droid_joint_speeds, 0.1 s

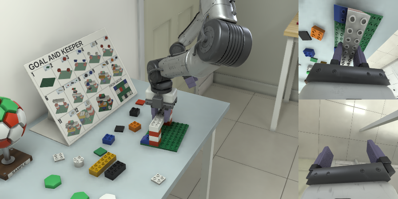R joints -48 1 3 86 25 -66 1, -101 -194 683, -37 36 -85, 37 90 22, 94. L joints 8 62 -77 120 22 -62 -47, 165 291 827, 0 0 -100, -86 51 0, 31. Torso joints 522. Base. Camera 393 1302 1492, -16 -85 -50, -98 19 -1

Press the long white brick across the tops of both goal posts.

[0.00, 0.00, 0.00, -0.01, 0.00, 0.01, 0.00, 0.00, 0.00, 0.02, 0.00, 0.03, 0.00, -0.01, 0.00, 0.55, 0.002, 0.000, 0.000, 0.00]
